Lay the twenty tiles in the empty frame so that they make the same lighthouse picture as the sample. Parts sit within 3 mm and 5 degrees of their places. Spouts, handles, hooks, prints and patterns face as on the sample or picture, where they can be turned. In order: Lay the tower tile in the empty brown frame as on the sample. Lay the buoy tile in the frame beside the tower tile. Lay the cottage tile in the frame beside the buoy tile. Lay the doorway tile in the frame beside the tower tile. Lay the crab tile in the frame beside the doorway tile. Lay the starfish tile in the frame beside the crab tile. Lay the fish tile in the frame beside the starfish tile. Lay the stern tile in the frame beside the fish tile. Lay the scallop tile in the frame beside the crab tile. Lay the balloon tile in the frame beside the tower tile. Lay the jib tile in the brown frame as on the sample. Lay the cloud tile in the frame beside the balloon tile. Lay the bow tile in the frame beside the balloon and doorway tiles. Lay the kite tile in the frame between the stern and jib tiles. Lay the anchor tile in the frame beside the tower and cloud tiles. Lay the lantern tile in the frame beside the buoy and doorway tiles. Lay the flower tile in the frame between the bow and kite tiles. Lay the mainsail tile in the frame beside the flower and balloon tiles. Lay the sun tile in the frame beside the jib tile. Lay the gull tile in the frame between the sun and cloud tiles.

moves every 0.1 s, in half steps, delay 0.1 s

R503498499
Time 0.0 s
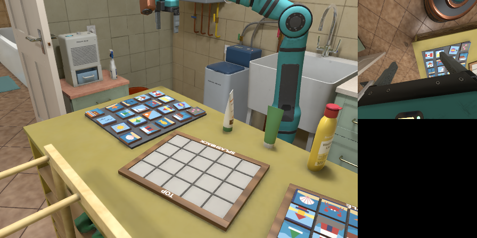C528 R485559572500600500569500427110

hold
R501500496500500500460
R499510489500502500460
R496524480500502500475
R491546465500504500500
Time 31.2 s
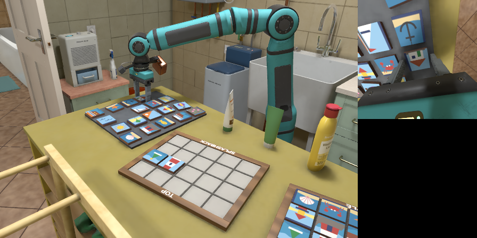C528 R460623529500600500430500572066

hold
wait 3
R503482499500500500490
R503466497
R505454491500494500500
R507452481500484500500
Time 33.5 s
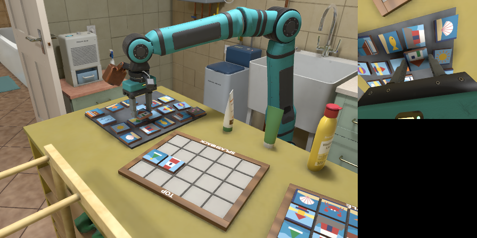C528 R467613469500600501434501425054

R519498359497390501500
R519500359497390501500
R519504359497390501500
R519508360498390499500
R519514360498390499500
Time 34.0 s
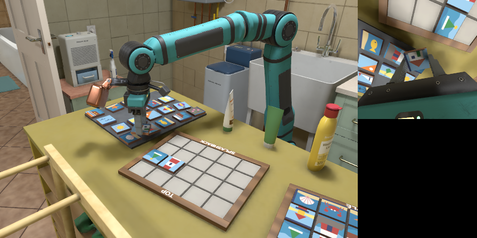C528 R470613443500600501499501400054

R518518362498390499500
R518522367498394499500
R516522381498406499500
R515522401500422500500
R509516431498446499500
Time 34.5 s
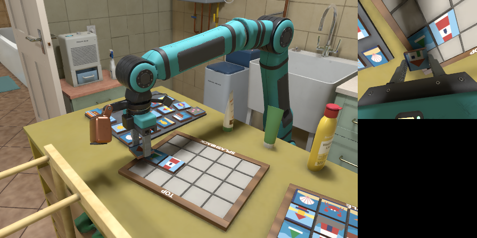C528 R473617417500600501564500423054

R506512458498466499500
hold
hold
hold
hold
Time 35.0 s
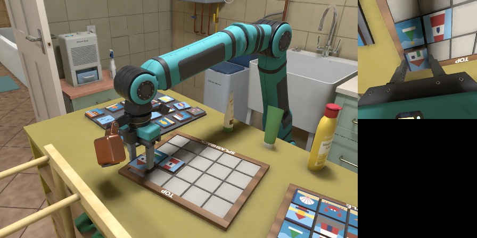C528 R474619408500600500581500442054

R502498501
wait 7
R501498503
hold
hold
R499504502
R499510504501500503500
R499514504
R501514503
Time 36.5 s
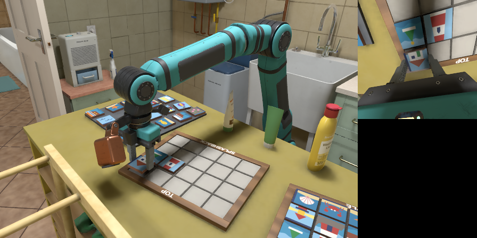C528 R474620408500600500581500442054

R502510501
R502508501
hold
hold
hold
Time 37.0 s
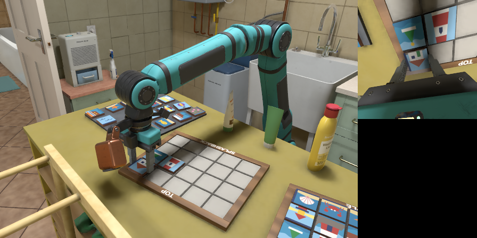C528 R474623408499600500581501442054

hold
R501498503500500500510
R501498503500500500509
hold
hold
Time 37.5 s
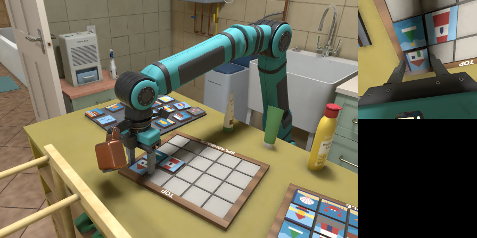C528 R474623408500600500582501442063

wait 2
R502480501
R501464503
R503452510
R502450524500502500503
R501458551500506500500
R502464579500510500500
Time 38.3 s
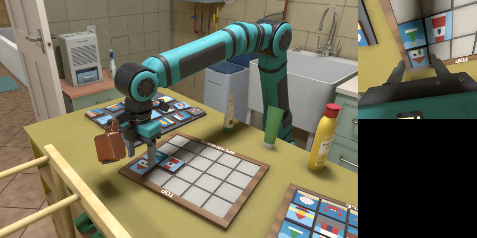C528 R474616411500600500581501441066

R502472611500516500500
R504482635500518500500
R503492651500520500500
R503500658500522500500
R503508658500522500500
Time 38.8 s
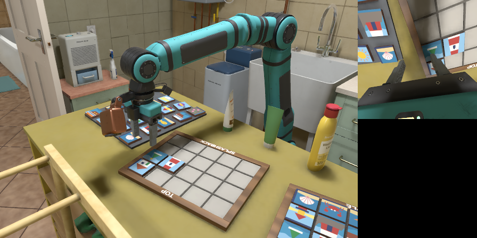C528 R474613432500600500575500434066

R504514654500522500500
R504520637500518500500
R505522614502514501500
R504518580502510501500
R504516550
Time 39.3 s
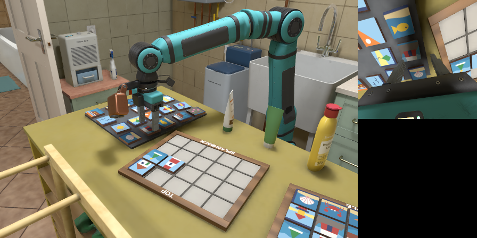C528 R474616458500600499566500425066

hold
hold
hold
R501498503
hold
hold
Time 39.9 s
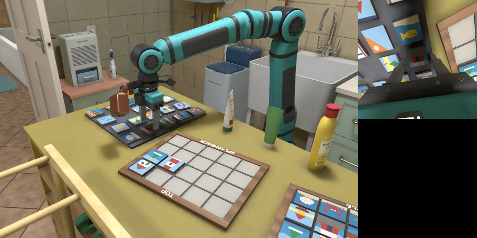C528 R474618462500600500565500424066

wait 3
R504506499
R504516499499502502500
R504522499
R504522499
R502518501
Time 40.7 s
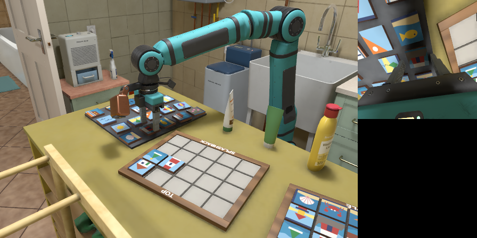C528 R474620462500600500564500423066

R502512501
hold
hold
hold
R503498499500500500480
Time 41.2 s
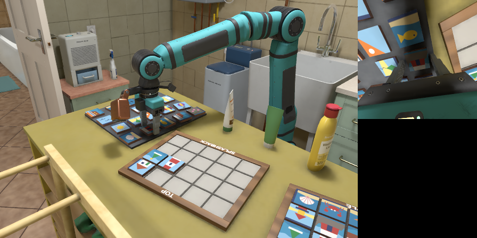C528 R474623462499600500564500423066

hold
hold
hold
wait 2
R502478501
R504460499
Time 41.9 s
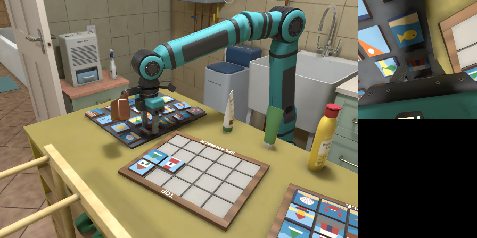C528 R474623462499600500564500423054

R509446493500498500500
R519444481500496500500
R537454455500490500500
R556466428500486500500
R579478400500480500500
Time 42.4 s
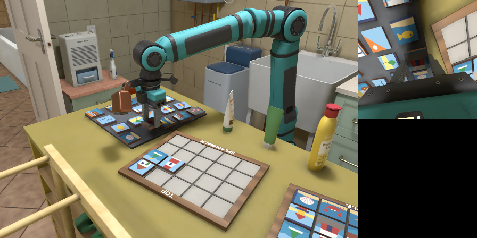C528 R477615459499600500566500425054

R596490381500478500500
R606502370500476500500
R608514366498476499500
R599524380498476499500
R584530398498480499500
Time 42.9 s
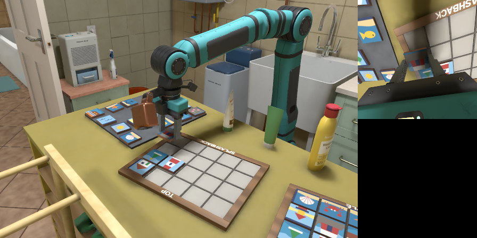C528 R494614436499600501576501435054

R560528430498486499500
R537522455
R519512477498496499500
hold
hold
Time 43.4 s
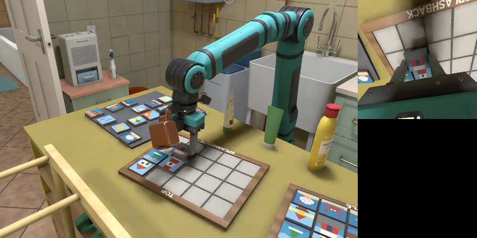C528 R504619425499600500581500441054

hold
hold
R501498503
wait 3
R502504501
R504510501
R504516501
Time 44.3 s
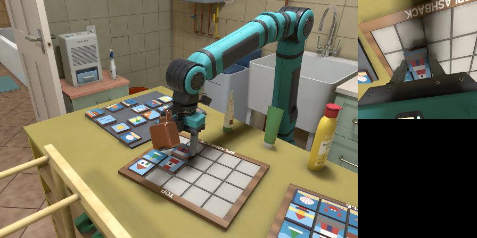C528 R504620424499600500581500442054

R502516501
R502512501
R502508501
hold
R501500503
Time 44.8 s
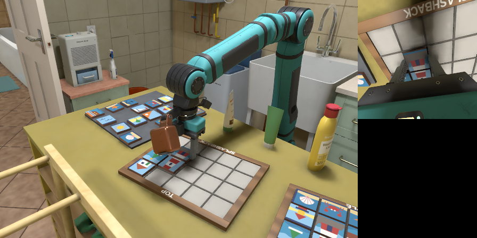C528 R504623424500600500581500442054

hold
hold
R501498503502500501510
R502498501502500501509
hold
hold
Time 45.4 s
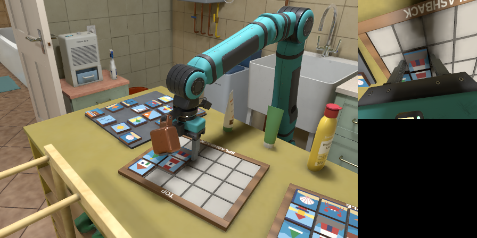C528 R504623425499600500581501442063

hold
hold
R501482503
R501468504
R497456514
R493454527500502500503
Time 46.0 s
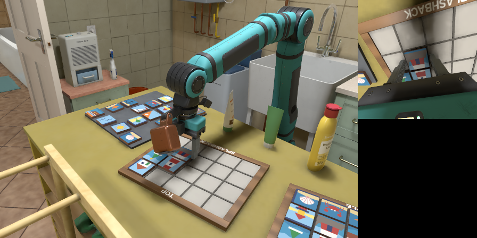C528 R504621425499600501581501442063

R482460559500504500500
R469464591500506500500
R456472629500508500500
R446478657500508500500
R442486675500510500500
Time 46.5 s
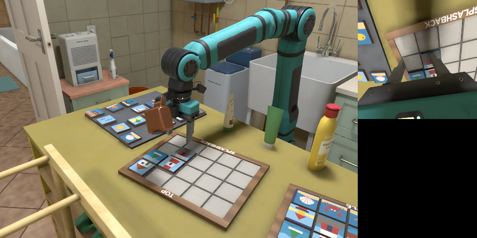C528 R499614438499600500580501439066

R441490685500510500500
R440496687500512500500
R439500688500512500500
R437508688502512501500
R437512688502510501500
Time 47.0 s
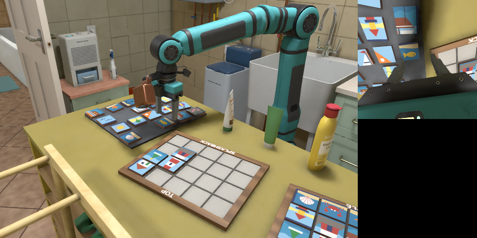C528 R486613476500600499575499433066

R439516684502510501500
R441518678502510501500
R447518659502510501500
R456518633
R469514595
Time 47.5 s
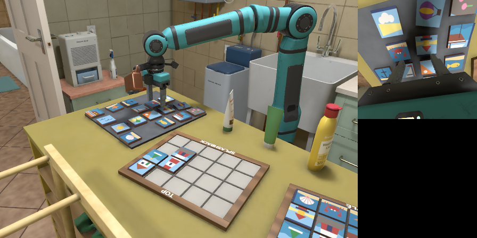C528 R475616507500600499570499429066

R482510559502504501500
R491506531502502501500
hold
hold
hold
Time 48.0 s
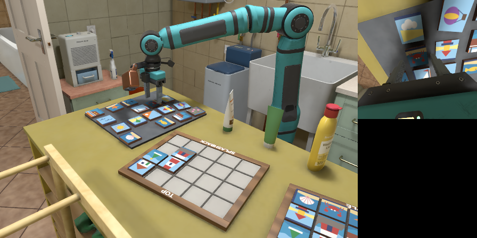C528 R473618515500600500569500428066

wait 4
R504496499
hold
hold
hold
R503498499
hold
hold
R503508499
R503518499
R503524499
R503524499
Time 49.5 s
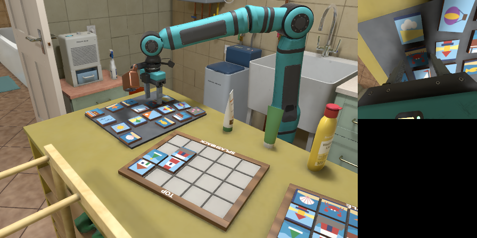C528 R473619515500600500569500428066

R503516499
R503510499
hold
R502502501
hold
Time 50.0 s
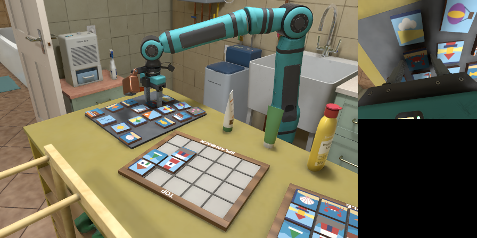C528 R473623514500600500569500428066

R502498501500500500480
hold
hold
hold
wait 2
R504470499500500500490
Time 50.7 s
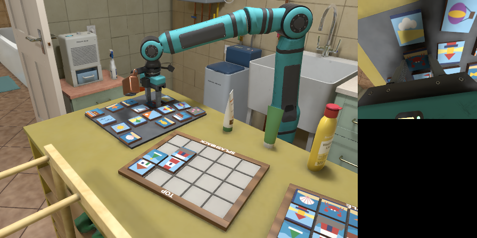C528 R473623515500600500569500428054

R505444498
R510424491
R515420475
R529428447
R545438414
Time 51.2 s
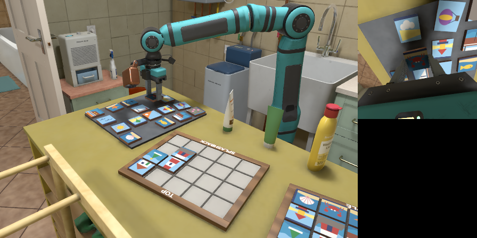C528 R474613513500600500569500428054

R564452380
R577464355
R585474339
R590484330
R592492326
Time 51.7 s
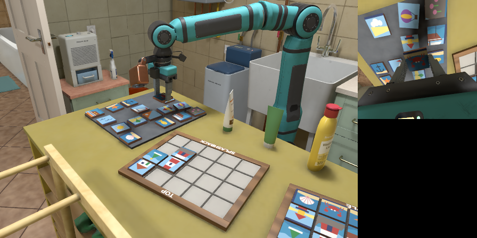C528 R486606489500600501569501428054

R594498325498496499500
R592504324498492499500
R592512326498484499500
R586524335498478499500
R579534350498474499500
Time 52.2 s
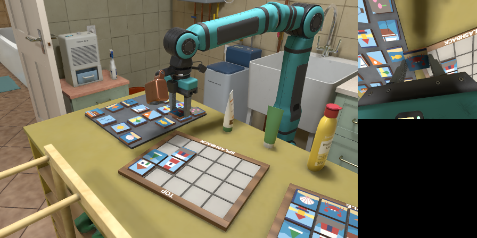C528 R502606457500600501572501431054

R564544380498476499500
R548550411498480499500
R529552447
R516550472498492499500
R508540490
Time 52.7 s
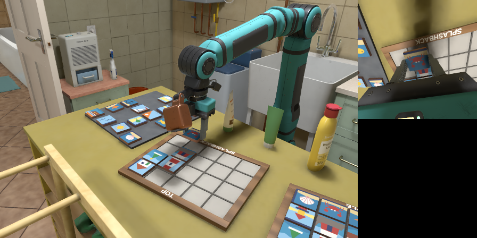C528 R512616437500600500581500441054

R503530499
R502516501
hold
hold
hold
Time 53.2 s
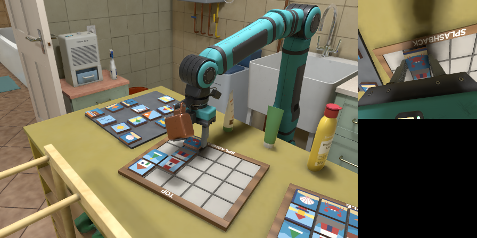C528 R513620436500600500582500442054

hold
hold
hold
R499498504
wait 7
R502504501
R502510501
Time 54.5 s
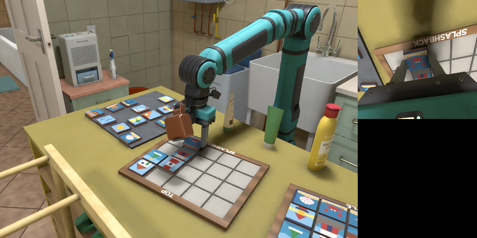C528 R512620436500600500582500442054

R502514501
R502512501
R501510503
R501506503
hold
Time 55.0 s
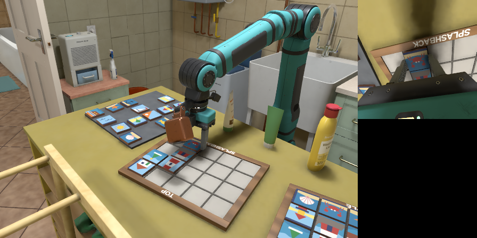C528 R513622436500600500582500442054

hold
hold
R502498501
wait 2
R502498501500500500510
R502498501500500500509
hold
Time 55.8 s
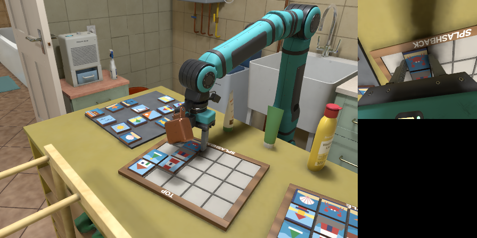C528 R513623436500600500582500442064

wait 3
R501482503
R499468504
R493456508
R481454519499502502503
R457460538
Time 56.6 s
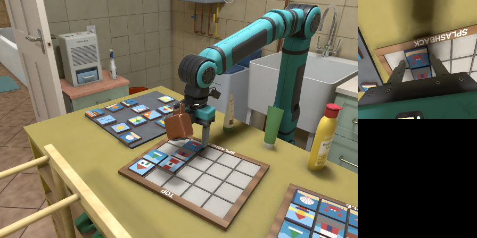C528 R512619437500600500582500442063

R432464561500504500500
R406472584500504500500
R384478602500506500500
R372486614
R365490621502506501500
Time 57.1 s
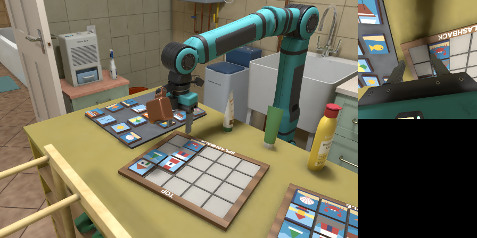C528 R495613452500600499580500440066

R362494624502506501500
R362496624502506501500
R360500623502506501500
R360504623501506503500
R360508623501506503500
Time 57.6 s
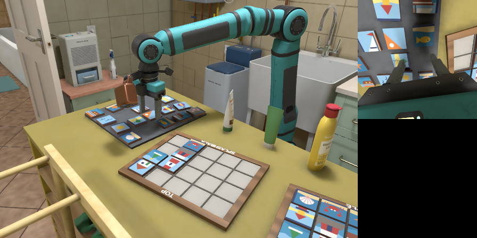C528 R471613472500600500578500437066

R362512624501506503500
R365514623502506501500
R368518618502506501500
R384518604
R402518587502504501500
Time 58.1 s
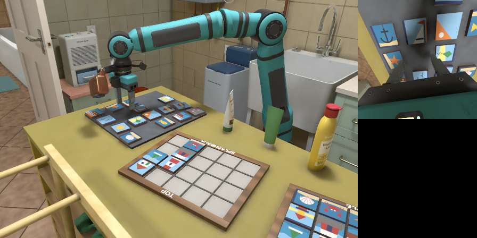C528 R446615495500600500575500434066

R432512561
R457508538
hold
R493500508
hold
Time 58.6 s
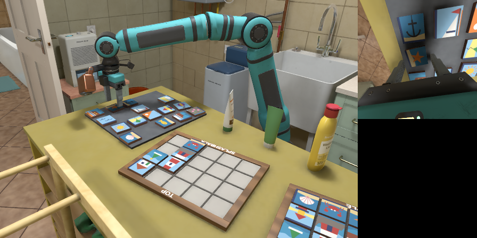C528 R434618505500600500574500433066

hold
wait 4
R505496498
hold
hold
hold
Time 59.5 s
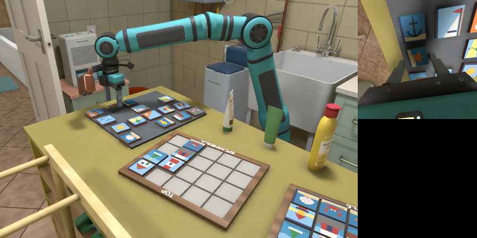C528 R434618505500600501574500433066

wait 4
R502508501
R500518500497500501500
R500526500
R503524499
R503518499
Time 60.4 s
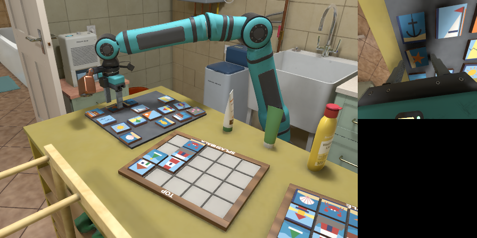C528 R434621505500600500574500433066

R504512499
hold
hold
R502498501
R502496501500500500480
